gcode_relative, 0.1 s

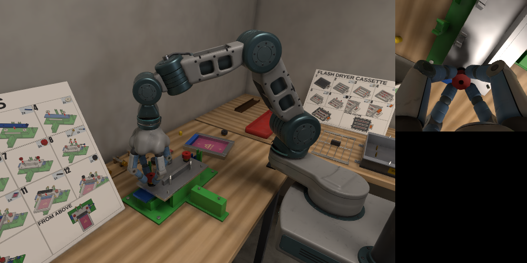R 516 260 107, 0 0 -100, -97 26 0, 26, tips 0 -22 158, 23 0 158, 0 23 158, -23 0 158. Base. Camera 78 683 551, 50 -75 -44, -82 -57 5

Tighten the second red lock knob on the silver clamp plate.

G91 G1 X0.0 Y0.0 Z0.0 A0.0 B0.0 C0.0 S9.3
M100 (thumb) 0.0 3.7 -2.0
M100 (index) -4.9 0.0 -2.9
M100 (middle) 0.0 -4.9 -2.8
M100 (ring) 4.9 0.0 -2.8
